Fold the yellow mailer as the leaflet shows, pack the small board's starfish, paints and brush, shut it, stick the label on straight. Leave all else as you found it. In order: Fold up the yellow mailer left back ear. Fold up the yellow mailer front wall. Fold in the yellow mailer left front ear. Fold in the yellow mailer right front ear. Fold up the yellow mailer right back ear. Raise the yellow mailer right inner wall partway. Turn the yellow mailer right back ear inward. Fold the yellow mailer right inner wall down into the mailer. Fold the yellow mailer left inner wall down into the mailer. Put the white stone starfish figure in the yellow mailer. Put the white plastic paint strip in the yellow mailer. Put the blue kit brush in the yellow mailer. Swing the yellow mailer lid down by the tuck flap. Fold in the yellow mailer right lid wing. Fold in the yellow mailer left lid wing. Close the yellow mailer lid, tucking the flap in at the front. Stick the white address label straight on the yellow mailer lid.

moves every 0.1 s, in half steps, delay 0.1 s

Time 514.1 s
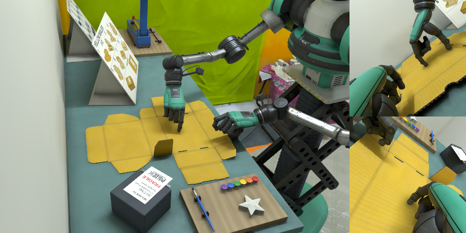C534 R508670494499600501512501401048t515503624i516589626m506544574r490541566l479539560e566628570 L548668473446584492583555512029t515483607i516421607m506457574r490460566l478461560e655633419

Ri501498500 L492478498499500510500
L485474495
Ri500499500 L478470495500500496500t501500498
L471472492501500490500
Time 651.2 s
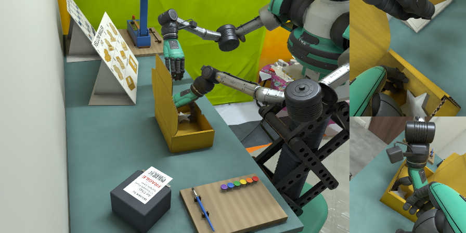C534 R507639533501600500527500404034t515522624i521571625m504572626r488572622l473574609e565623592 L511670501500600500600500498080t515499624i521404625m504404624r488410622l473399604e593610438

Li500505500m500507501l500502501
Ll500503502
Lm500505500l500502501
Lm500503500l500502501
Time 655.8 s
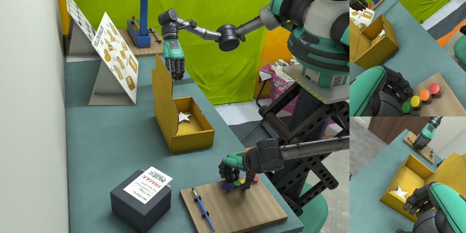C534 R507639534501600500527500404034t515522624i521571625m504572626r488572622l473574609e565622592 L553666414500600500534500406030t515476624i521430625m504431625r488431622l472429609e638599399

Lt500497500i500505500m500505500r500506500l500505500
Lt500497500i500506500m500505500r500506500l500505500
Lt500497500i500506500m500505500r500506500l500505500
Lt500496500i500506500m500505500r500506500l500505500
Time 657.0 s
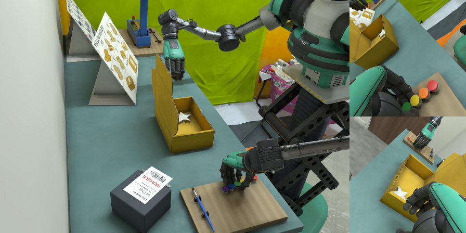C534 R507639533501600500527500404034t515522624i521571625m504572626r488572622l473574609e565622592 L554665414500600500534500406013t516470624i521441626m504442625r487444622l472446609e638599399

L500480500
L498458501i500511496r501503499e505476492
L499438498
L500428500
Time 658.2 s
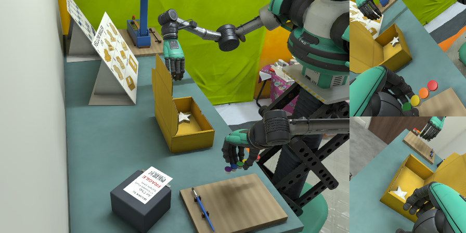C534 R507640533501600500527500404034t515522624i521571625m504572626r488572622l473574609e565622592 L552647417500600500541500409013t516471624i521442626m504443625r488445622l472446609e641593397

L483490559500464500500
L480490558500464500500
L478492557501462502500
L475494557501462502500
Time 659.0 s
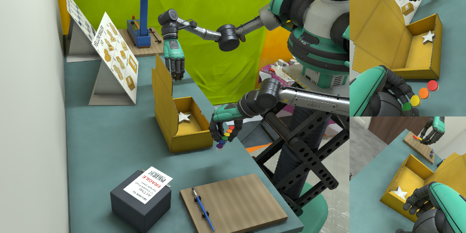C534 R507640533501600500527500404034t515522624i521571625m504572626r488572622l473574609e565623592 L543644441500600499582499443013t516471624i521442626m504443625r488445622l472446609e640592397

L468502554500464500500
L468500554500464500500
L468500554500462500500
L470502553500462500500
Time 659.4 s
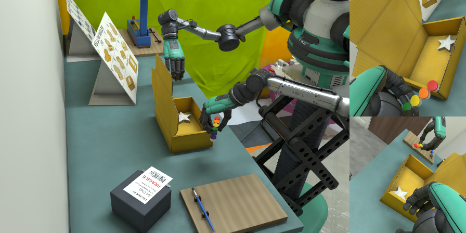C534 R507639533500600500527500404034t515522624i521571625m504572626r488572622l473574609e565623592 L536643452500600500594500467013t516471624i521442626m504443625r488445622l472446609e632594399

L470502553500462500500
L468502554500462500500
L467504552500462500500e436512537
L468504554500464500500
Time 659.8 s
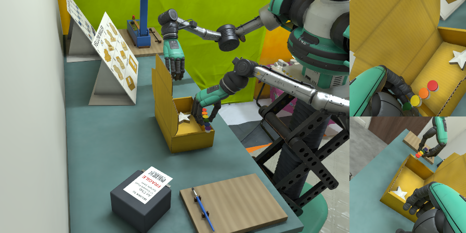C534 R507639533500600500527500404034t515522624i521571625m504572626r488572622l473574609e565623592 L529644463501600500600499494013t516471624i521442626m504443625r488445622l472446609e620598405

L470502553498464501500
L471508547498462501500
L476520540500464500500
L483552532500476500500
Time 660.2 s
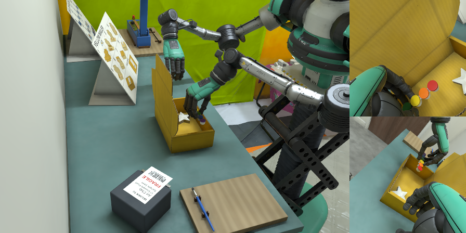C534 R507639533500600500527500404034t515522624i521571625m504572626r488572622l473574609e565623592 L522645474500600500598500521013t516471624i521442626m504443625r488445622l472446609e607601415

L486582523
L494602513500498500500e498532523
L499600506e504528514
L502566499
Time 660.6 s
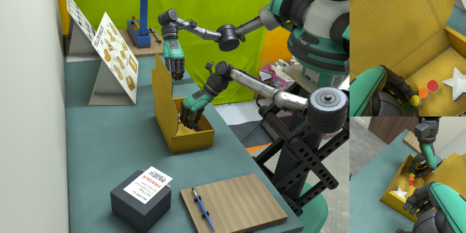C534 R507639533501600500527500404034t515522624i521571625m504572626r488572622l473574609e565623592 L520662478501600500596499529013t516471624i521442626m504443625r488445622l472446609e603608423

hold
hold
hold
Lt499482494
hold
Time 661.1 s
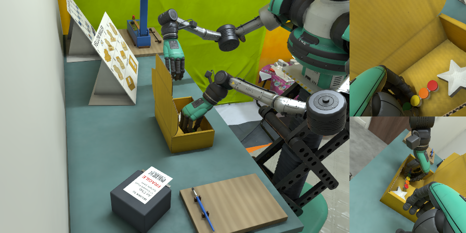C534 R507639533501600500527500404034t515522624i521571625m504572626r488572622l473574609e565623592 L520667478500600500596500529013t516471624i521442626m504443625r488445622l472446609e603611423

L500508500
L501516502
L501518502
hold
L500504500t500491498i499505498m500502499r500502499
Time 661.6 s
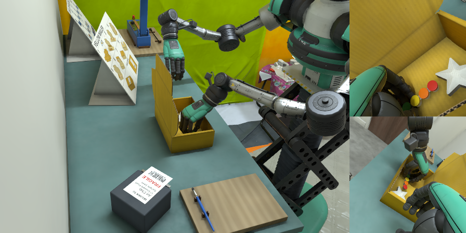C534 R507639533501600500527500404034t515522624i521571625m504572626r488572622l473574609e565623592 L520669478500600500596500529013t516471624i521442626m504443625r488445622l472446609e603611424

Lt500499500i500499500m500501500r500501500
Lt500501500m500499500r500499500l500499500
Lt500501500i500498500m500498500r500498500l500498500
Lt500501500i500498500m500497500r500497500l500497500
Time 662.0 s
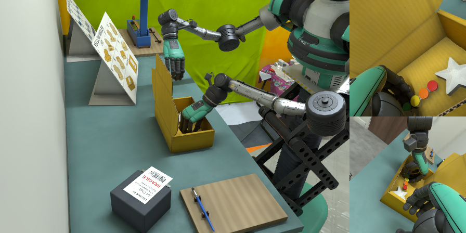C534 R507639533501600500527500404034t515522624i521571625m504572626r488572622l473574609e565623592 L520669478500600500596500528016t516472625i521441626m504443625r488445622l472446609e604612424

Lt500502500i500497500m500497500r500496500l500496500
Lt500508500i500488500m500489500r501491499l500491500
Lt499511500i500481499m500485500r500488499l499482500
Lt499507500i500482499l500483500
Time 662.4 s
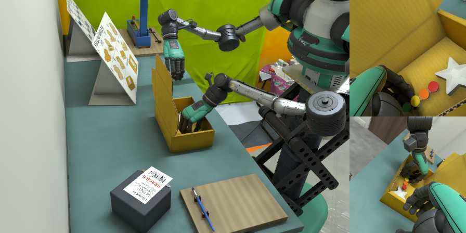C534 R507639533501600500527500404034t515522624i521571625m504572626r488572622l473574609e565623592 L520669478500600500596500528023t516475625i521437626m504438625r488440622l472440609e604612424

Lt500502500r499489500
Lt500499500i500501500l501495500
Li500505501
L500478500t500493500m500505500r500505500l500505500
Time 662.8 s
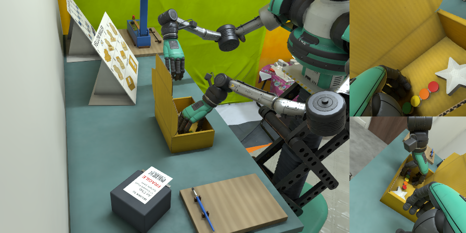C534 R507639533501600500527500404034t515522624i521571625m504572626r488572622l473574609e565623592 L520669478500600500596500528044t515482625i521420625m504425625r487426621l472424609e604612424

L500436500i500505500r500505500l500505500
L500406493i500505500m500505500r500505500l500505500
L502398482i500506500m500503500r500502500e498454475
L508416457498500501500i500505500e514456462
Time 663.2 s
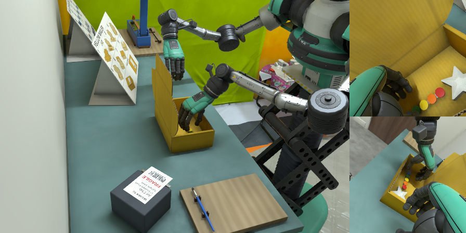C534 R507639533501600500527500404034t515522624i521571625m504572626r488572622l473574609e565623592 L520658478500600500596500529032t515475625i521427625m504430625r487430621l472428609e603608422

L513448425498498504500t500495499i500502500m500502500e538468449
L517476401499498506500t500499500i500501500m501500500e559478443
L517490394499498506500t500501500e569480444
L517498394499498506500m500499500e570482450
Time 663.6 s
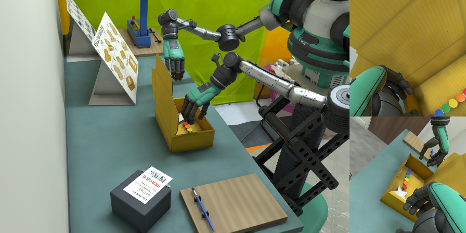C534 R507640534501600500527500404034t515522624i521571625m504572626r488572622l473574609e565623592 L522645463497600499596503529026t515472624i521431625m504432625r487431621l472429609e610601412

L518502395499500506500e569482456
L515504395497500507500e568482461
L509506392497498507500e561482470
L503510391499498506500
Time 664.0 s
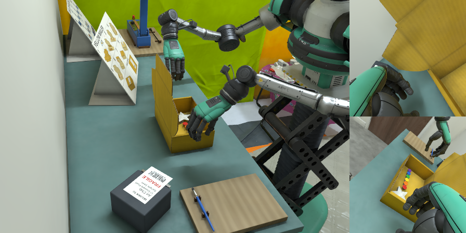C534 R507640533501600500527500404034t515522624i521571625m504572626r488572622l473574609e565623592 L526644441493600498595508530028t515475624i521432625m504431625r487431621l472429609e625597403

L499514391499498506500
L497520392496498505500
L494520395497498507500
L494518395497498507500
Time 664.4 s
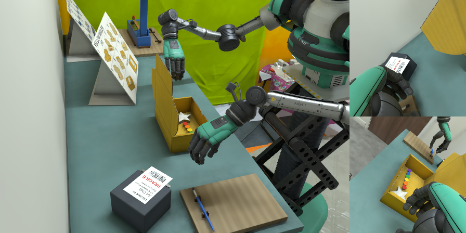C534 R507639533501600500526500404034t515522624i521571625m504572626r488572622l473574609e565622592 L526647418489599496594511531029t515475624i521432625m504431625r487431621l472429609e634595399

L494518395499498506500
L495516403499498506500
L496514427499498506500
L497510454498500504500e503492498
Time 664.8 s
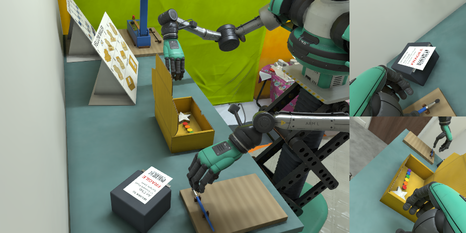C534 R507639533501600500527500404034t515522624i521571625m504572626r488572622l473574609e565622592 L524650396485599495594515532029t515475624i521432625m504431625r487431621l472429609e638595398

L500504481
L500500496
hold
hold
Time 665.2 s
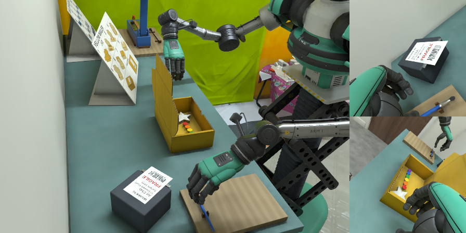C534 R507639533501600500527500404034t515522624i521571625m504572626r488572622l473574609e565623592 L524651390484599494593517531029t515475624i521432625m504431625r487431621l472429609e638594398

hold
L500528507
L499554513
L499568510
L499562506
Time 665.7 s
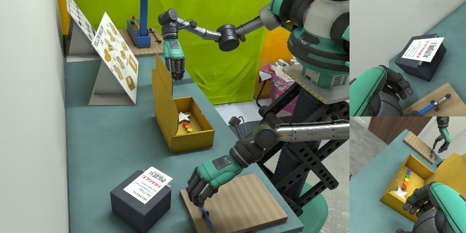C534 R507639533500600500527500404034t515522624i521571625m504572626r488572622l473574609e565623592 L524656391484599494593517531029t515475624i521432625m504431625r487431621l472429609e637596398

L499546503
L501530502
hold
L502520499t500498500i500503500m500503500r500503500l500503500
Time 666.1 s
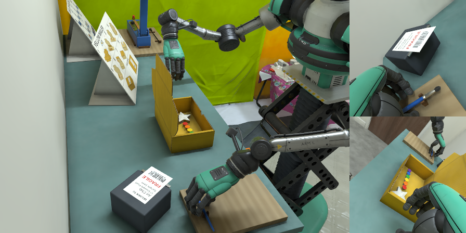C534 R507639534500600500527500404034t515522624i521571625m504572626r488572622l473574609e565622592 L523664392483598494593518531028t515474624i521432625m504431625r487431621l472429609e636599400

L499518498t500497501i500505500m500505500r500505500l500505500
Li500505500m500505500l500505500
Li500506500m500505500r500505500l500506500
Lt500495500i500506500m500505500r500505500l501506500
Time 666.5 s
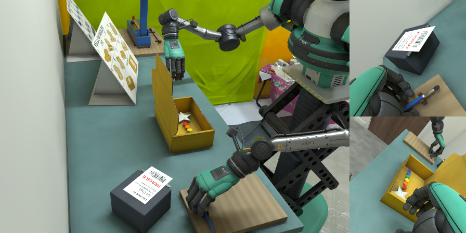C534 R508639534500600500527500404034t515522624i521571625m504572626r488572622l473574609e565623592 L523664392484599494593517531022t515473625i521436626m504436625r487435621l472433609e635599400

Lt500494500i500506500m500505500r500505500l501506500
Lt500494500i500506500m500505500r500505500l500506500
Lt500493500i500506500m500505500r501500500l500505500
Lt500493500i500506500m500506500r500499500l500505500
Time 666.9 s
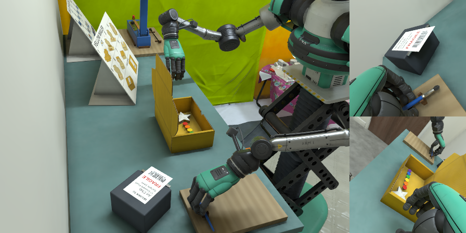C534 R508639534500600500527500404034t515522624i521571625m504572626r488572622l473574609e565623592 L523665392484599494593517531012t515469625i521443626m504441626r487440622l473440609e635599400

Lt500493500i500505500m500506500l500505500
Lt501492499i500502499
Lt501493498i499504498m500501499r500501500l500506500
Lt501488496i499507497m500502498r500502499
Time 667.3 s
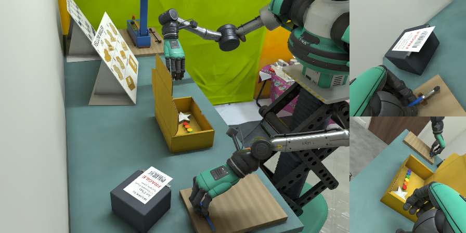C534 R508639534500600500527500404034t515522624i521571625m504572626r488572622l473574609e565623592 L523665392484598494593517531004t515466626i521446627m504446626r487439622l472446609e635599400

Lt502483493i499508496m501503497
Lt502482494r500502499
L501508497
L501494497m500503499
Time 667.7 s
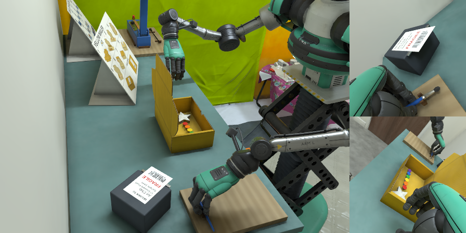C534 R507639534500600500527500404034t515522624i521571625m504572626r488572622l473574609e565623592 L523665392483598494593517531002t514465625i521448626m504447625r487440621l472451609e635600400

L501468497
L500440500
L501426502
L501432502
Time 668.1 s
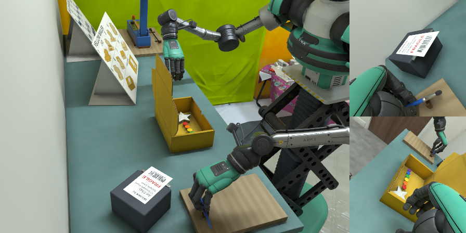C534 R507639533501600500527500404034t515522624i521571625m504572626r488572622l473574609e565623592 L523658392484598494593517532003t513465625i521449626m504446626r487441621l472451609e637597399

L499458498
L500488500
hold
L500502500
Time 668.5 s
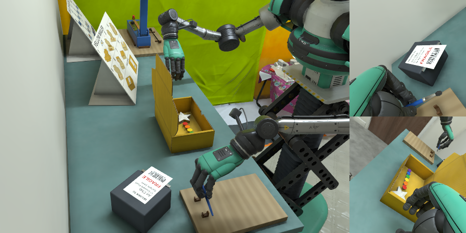C534 R507639534501600500527500404034t515522624i521571625m504572626r488572622l473574609e565623592 L523649392484598494593517531003t513465625i521449626m504446626r487442621l472451609e638594398

hold
hold
L500500500t504483494i500506497
L498500501
hold
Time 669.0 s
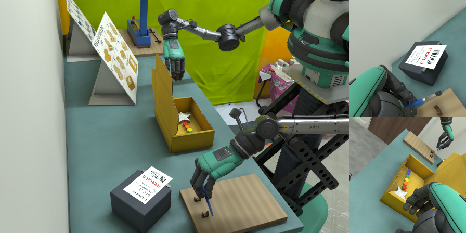C534 R507639533501600500527500404034t515522624i521571625m504572626r488572622l473574609e565623592 L523649392484599494593517531003t513465625i521449626m504446626r487442621l472451609e638594398

hold
hold
L504496543e503492498
L508490586
L512486607500502500500
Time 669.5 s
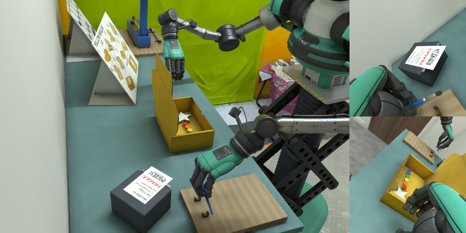C534 R507639533501600500527500404034t515522624i521571625m504572626r488572622l473574609e565623592 L523648395484598494593517532003t514465625i521449626m504446626r487442621l472451609e638594398

L512486607
L506488605t505483494i499506497m500505497
L501490604
L491494604e455510515
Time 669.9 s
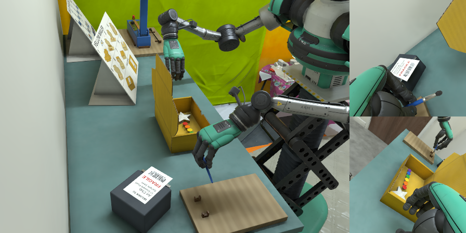C534 R507639534501600500527500404034t515522624i521571625m504572626r488572622l473574609e565623592 L525645417483598494593518531003t514465625i521449626m504446625r487442621l472451609e636595398

L480496606500502500500
L472498604500504500500
L468502602m500503498
L467502600
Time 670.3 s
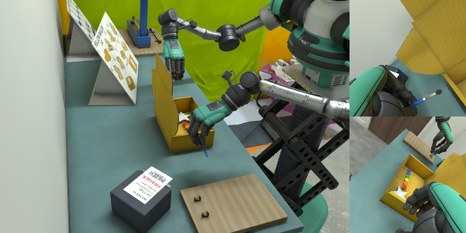C534 R507639533501600500527500404034t515522624i521571625m504572626r488572622l473574609e565622592 L522643439483598495594518530002t514465625i521449626m504447625r487442621l472451609e625599403

L467502600e426514548
L467502600500502500500e427508552
L467502600e430510557
L467512597500502500500e436514563
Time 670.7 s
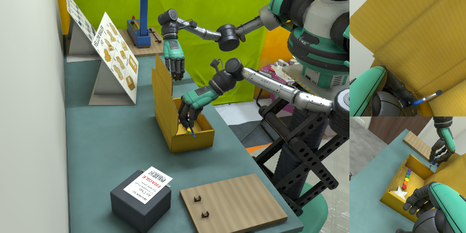C534 R507640533501600500527500404034t515522624i521571625m504572626r488572622l473574609e565622592 L515643460484598495594517529003t514465625i521449626m504446625r487442621l472451609e610603413

L470526591e446516564
L481558562e469524551
L490588533e491532534
L498604511e504538521
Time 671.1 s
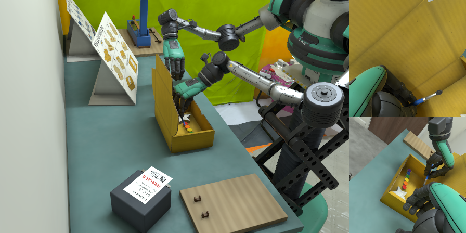C534 R507639534500600500527500404034t515522624i521571625m504572626r488572622l473574609e565622592 L508649479484599495594517528003t514465625i521449626m504446625r487442621l472451609e599607426

L501602502e508536516
L503578498
L502542499
L502518499
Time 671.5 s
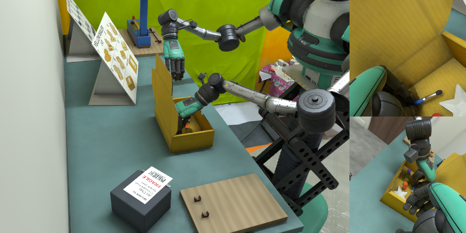C534 R507639533501600500527500404034t515522624i521571625m504572626r488572622l473574609e565623592 L508668480484599495594517528003t514465625i521449626m504446625r487442621l472451609e600614430

Lt503487496i499505498m500503499
Lt501496499i500502499m500501499
Lt500501500i500500501m500500499r500499500
Lt501502500i500499500m500499499r500498500l500498500
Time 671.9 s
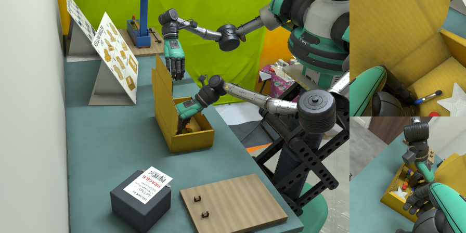C534 R507639534500600500527500404034t515522624i521571625m504572626r488572622l473574609e565623592 L508669480483598495594518528003t513465624i521449626m503445625r487442621l472451609e600614430

Lt501503500i500498500m500499500r500497500l500497500
Lt501504500i500499500m500498500r500497500l500496500
Lt501508501i500495500m500495500r500494500l500494500
Lt501515501i500482500m500488500r500489501l500483500
